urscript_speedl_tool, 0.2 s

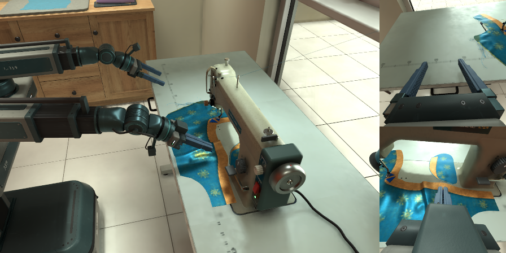R 55 594 652, 83 54 13, 16 0 -99, 1. L -128 597 1089, 82 55 19, 23 0 -97, 80. Camera 1407, 0 62 78, 100 0 0

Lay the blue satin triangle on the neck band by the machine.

speedl(in_tool([0.015, -0.230, 0.029, 0.03, 0.00, -0.04]), a=5) # right
rq_move(255) # right
speedl(in_tool([0.000, 0.000, 0.000, 0.00, 0.00, 0.00]), a=5) # left
rq_move(0) # left
